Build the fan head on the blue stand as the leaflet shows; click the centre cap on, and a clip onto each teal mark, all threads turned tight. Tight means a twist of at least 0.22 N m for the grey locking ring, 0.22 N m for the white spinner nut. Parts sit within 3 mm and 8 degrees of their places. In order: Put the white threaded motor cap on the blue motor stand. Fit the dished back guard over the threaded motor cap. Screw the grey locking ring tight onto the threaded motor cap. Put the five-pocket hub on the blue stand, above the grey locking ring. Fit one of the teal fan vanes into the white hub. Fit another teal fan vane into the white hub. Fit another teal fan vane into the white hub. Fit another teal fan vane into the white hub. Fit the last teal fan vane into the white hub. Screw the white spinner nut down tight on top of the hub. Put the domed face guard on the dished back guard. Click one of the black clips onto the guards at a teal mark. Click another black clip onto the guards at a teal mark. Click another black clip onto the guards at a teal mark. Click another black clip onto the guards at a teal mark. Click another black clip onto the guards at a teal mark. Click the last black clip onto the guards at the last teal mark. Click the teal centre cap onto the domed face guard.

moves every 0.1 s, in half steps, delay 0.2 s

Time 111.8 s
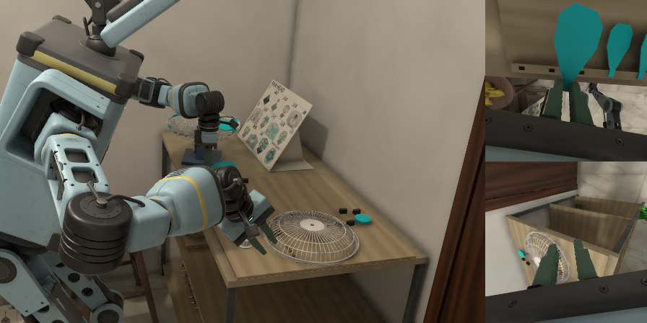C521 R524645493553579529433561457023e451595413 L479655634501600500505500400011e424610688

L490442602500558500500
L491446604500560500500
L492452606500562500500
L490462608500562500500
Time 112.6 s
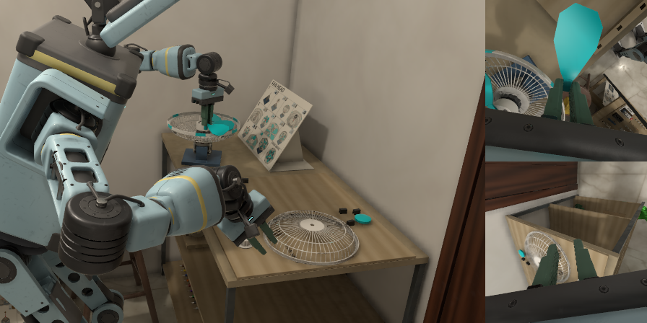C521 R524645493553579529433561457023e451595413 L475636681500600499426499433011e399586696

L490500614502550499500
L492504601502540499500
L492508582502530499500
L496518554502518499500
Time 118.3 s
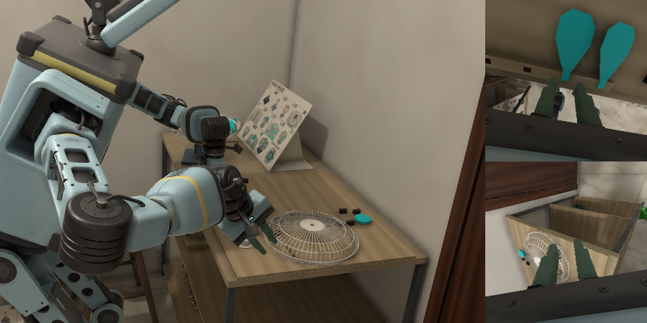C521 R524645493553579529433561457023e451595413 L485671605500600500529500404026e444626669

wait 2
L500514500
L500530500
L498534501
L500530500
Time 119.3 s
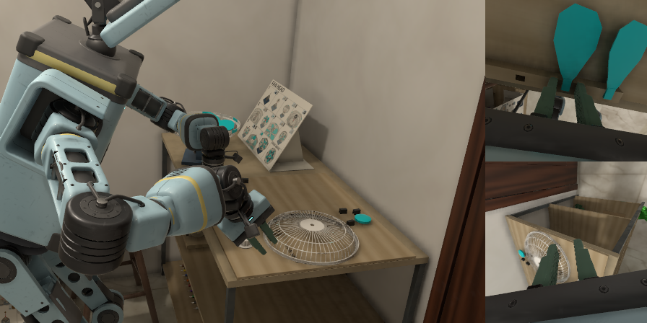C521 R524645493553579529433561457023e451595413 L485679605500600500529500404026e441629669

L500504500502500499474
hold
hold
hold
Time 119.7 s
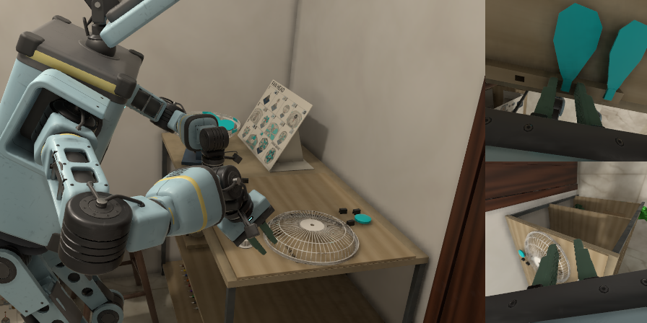C521 R523645493553579529433561457023e451595413 L485679605500600500529500404026e442629669

hold
hold
hold
hold
hold
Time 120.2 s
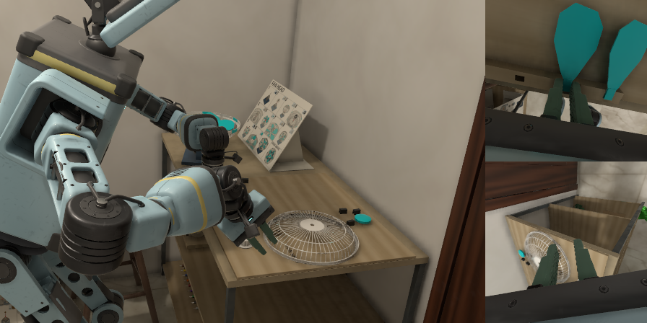C521 R523645493553579529433561457023e451595413 L485679605500600500529500404011e441629669

hold
L500498500
L500488500
L500476500
L500468500
L500460500
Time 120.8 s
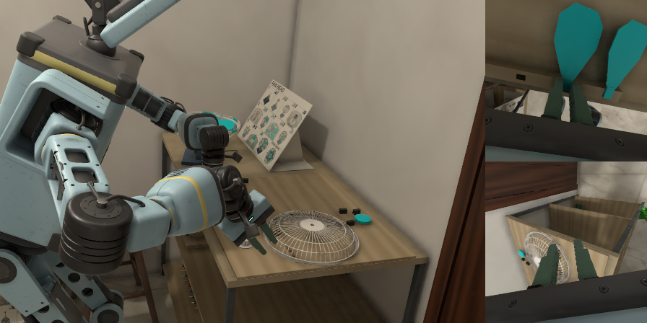C521 R524645493553579529433561457023e451595413 L485676605500600500529500404011e442628669

L501454502500502500500
L499452509500508500500
L495452518500516500500
L492450547501532502500e485456540
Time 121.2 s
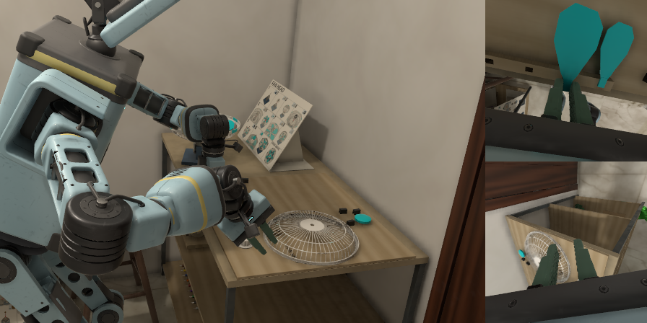C521 R524645493553579529433561457023e451595413 L485667606501600500527500404011e444625670

L488450573501548502500e464442558
L484450595498562501500
L481452605498574501500
L481454605501580502500e426420563
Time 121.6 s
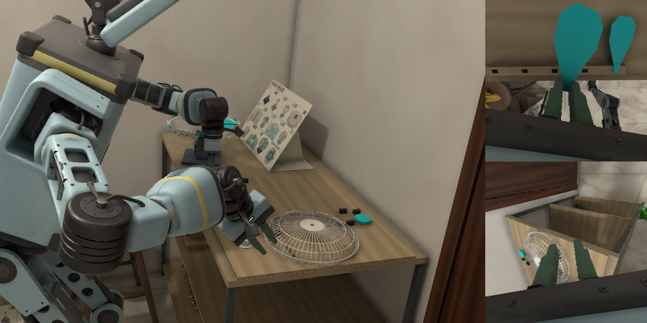C521 R524645493553579529433561457023e451595413 L482655623501600499486500401011e436613681

L482456602501582502500e428420550
L483458598501582502500
L482460594500582500500
L483462591500582500500
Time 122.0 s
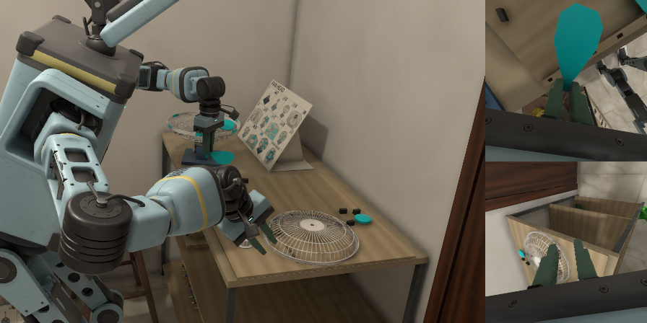C521 R524645493553579529433561457023e451595413 L479646643500600499437500423011e419597692

L485466591500580500500
L485468591500580500500
L483476591500580500500
L483480593500580500500
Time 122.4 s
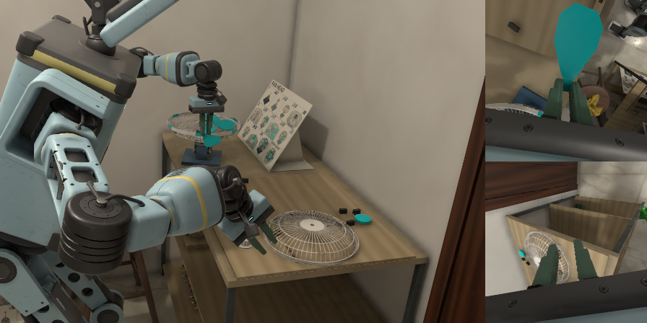C521 R524645493553579529433561457023e451595413 L475639663500600499404500472011e405589696

L484486595502578499500
L483492598502574499500
L483496600500574500500
L483498606500574500500
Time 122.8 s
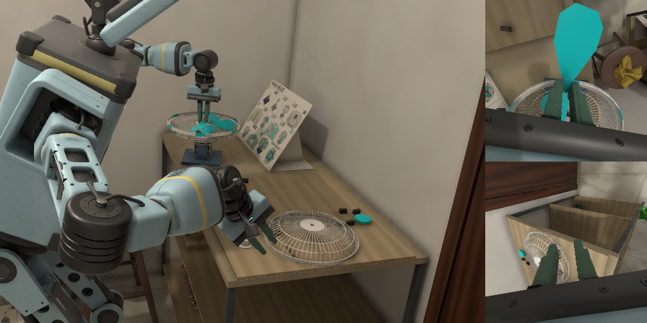C521 R524645493553579529433561457023e451595413 L471635684500600500404500530011e395583696

L482500609500570500500
L481502600502560499500
L484506587501548497500
L490518560502532499500
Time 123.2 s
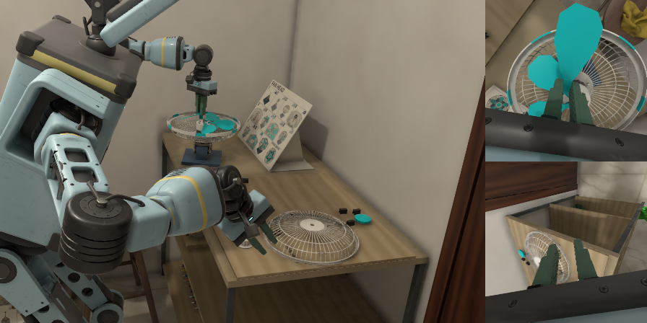C521 R524645493553579529433561457023e451595413 L467635707499600499431500573011e391580696

L495528531500518500500
L500532513500508500500
L499528503
L500518500
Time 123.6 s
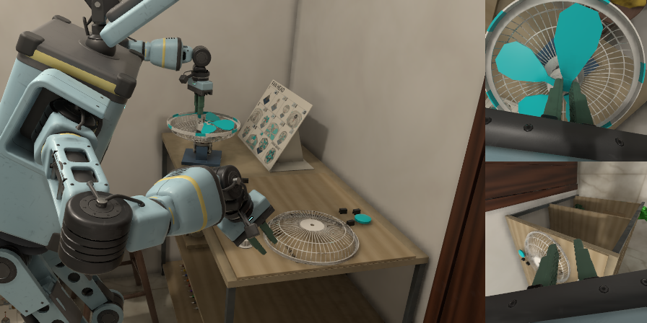C521 R524645493553579529433561457023e451595413 L465640716500600499444500583011e391580696

hold
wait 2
L501500497
L501502496501502502500
L501506497
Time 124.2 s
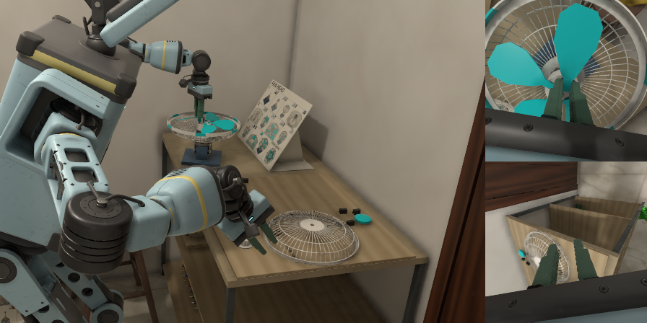C521 R524645493553579529433561457023e451595413 L465643716500600500444500583011e391581696

L500506500
L500508500
L500510500
L500508500
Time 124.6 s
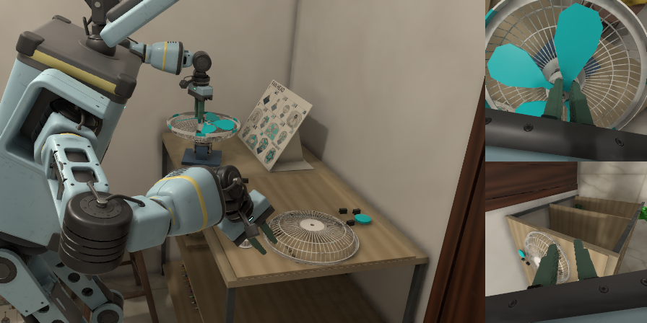C521 R524645493553579529433561457023e451595413 L465644715499600500445499583011e392581696

hold
hold
hold
hold
L500508500
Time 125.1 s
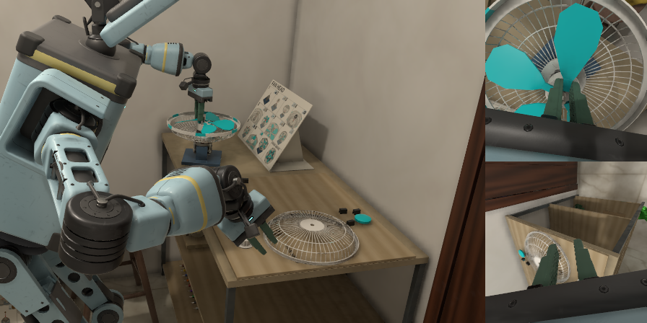C521 R524645493553579529433561457023e451595413 L465645715499600500445500583011e392581696

L500516500
L500518500
L500512500500500500510
L500506500500500500507
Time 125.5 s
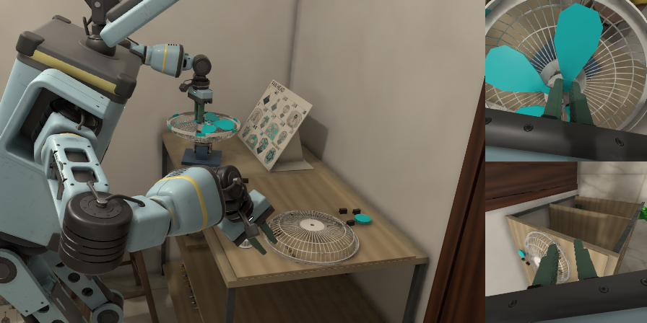C521 R524645493553579529433561457023e451595413 L465648715499600500445500583011e392581696

hold
hold
hold
hold
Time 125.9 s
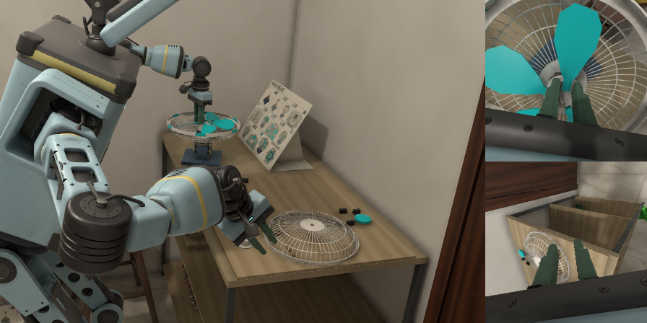C521 R524645493553579529433561457023e451595413 L465648715499600500445499583018e392582696

L500478500
L501458496500498500508
L505452477502488499500
L508460453500476500500
L516474424500460500500
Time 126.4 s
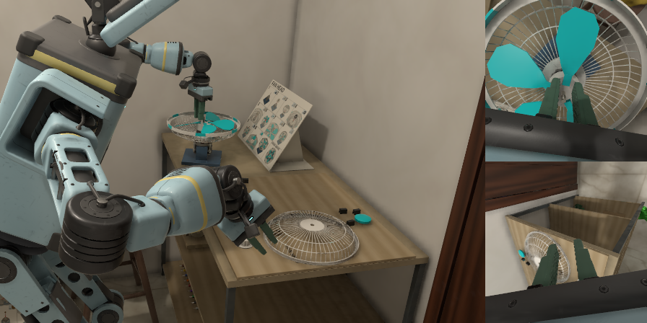C521 R524645493553579529433561457023e451595413 L466641713499600500442499581026e391580696

L520486399500448500500
L521496386500440500500
L522500384500432500500
L521504386500428500500
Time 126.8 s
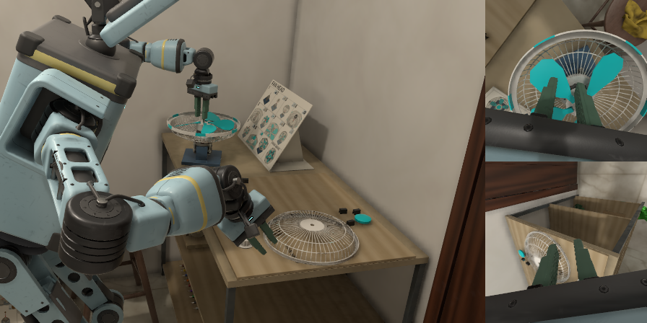C521 R524645493553579529433561457023e451595413 L470638690499600501413499549026e393581696

L522508390498426501500
L521512395498426501500e554534498
L521518395500426500500e558532496
L520522397500424500500
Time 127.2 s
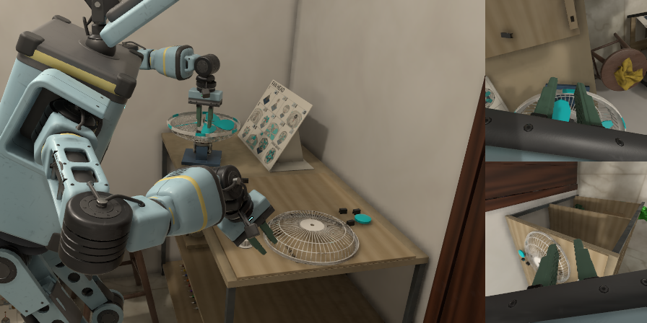C521 R524645493553579529433561457023e451595413 L475639669499600500400499503026e403588696

L520526397500422500500
L520530399500422500500
L520534397500420500500
L519534395499420498500
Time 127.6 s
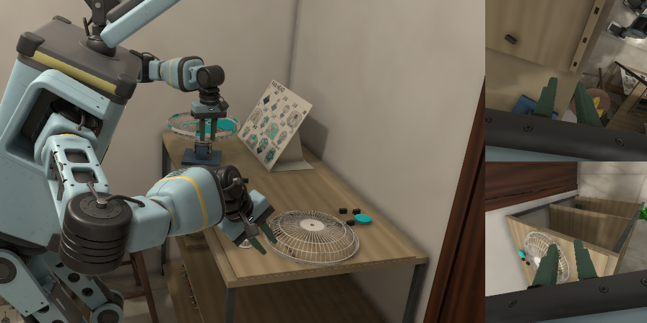C521 R524645493553579529433561457023e451595413 L479645646500600500415500448026e418597693

L520534391499418498500
L521536388500418500500
L524536383500420500500
L522538384500424500500e583538425
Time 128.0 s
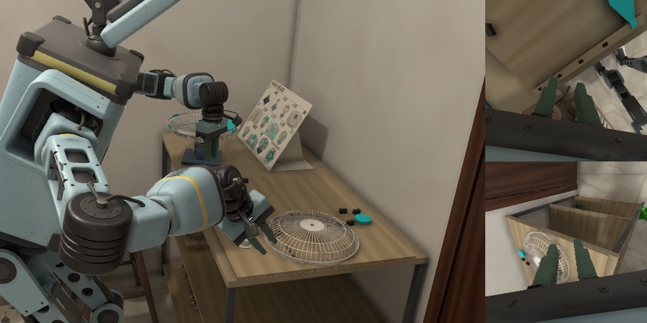C521 R524645493553579529433561457023e451595413 L484652622500600500460500408026e437610682

L521540388499430498500e573528425
L521542395499438498500e561538420
L515550415500450500500
L512552444499464498500
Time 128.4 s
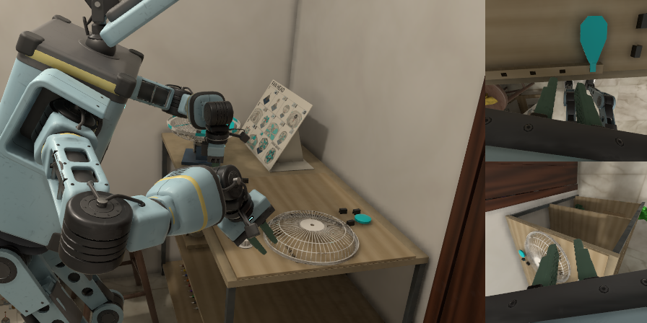C521 R524645493553579529433561457023e451595413 L489661598500600500511500401026e454619665

L506544473499480498500
L501534491499490498500
L500518500
L500506500498500501500
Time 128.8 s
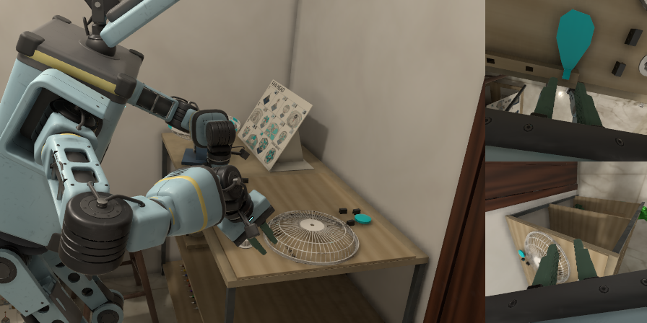C521 R524645493553579529433561457023e451595413 L490671590500600501529500404026e455625658

hold
hold
hold
hold
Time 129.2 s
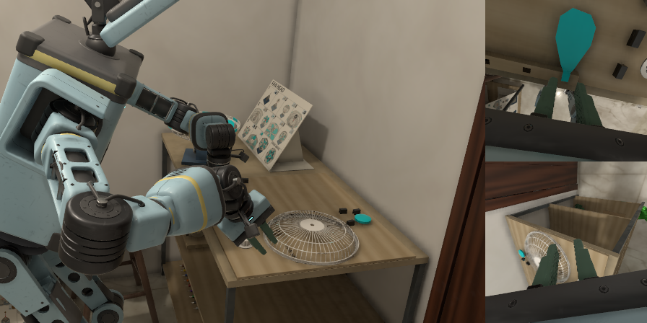C521 R524645493553579529433561457023e451595413 L490671590500600500529500404026e455626658

hold
L498498501
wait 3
L501516502
L501532502
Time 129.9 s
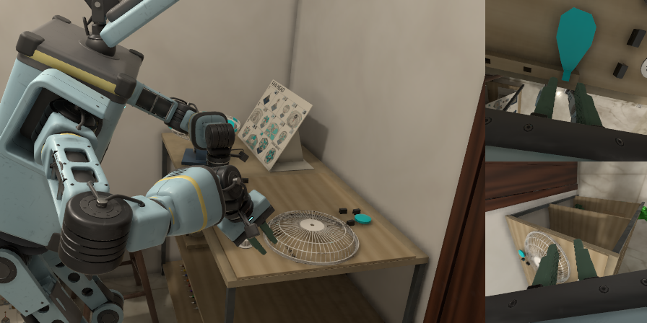C521 R524645493553579529433561457023e451595413 L490671590500600500529500404026e455626658

L501536502
L500532500500502500500
L500522500
L499514498
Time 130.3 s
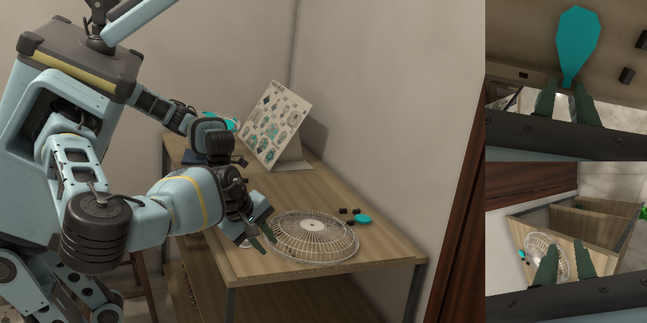C521 R524645493553579529433561457023e451595413 L490679590500600500529500404026e453628658

hold
L500506500
L500506500500500500474
hold
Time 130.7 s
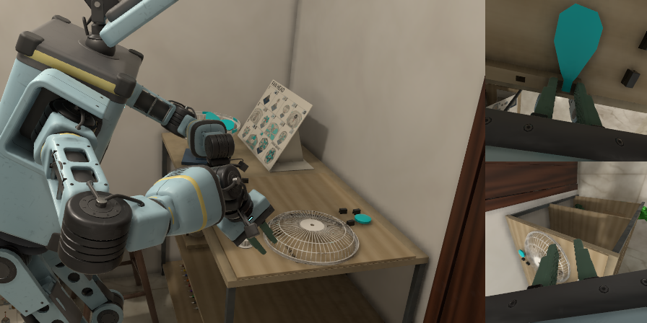C521 R523645493553579529433561457023e451595413 L490679590500600500529500404026e453629658

hold
hold
hold
hold
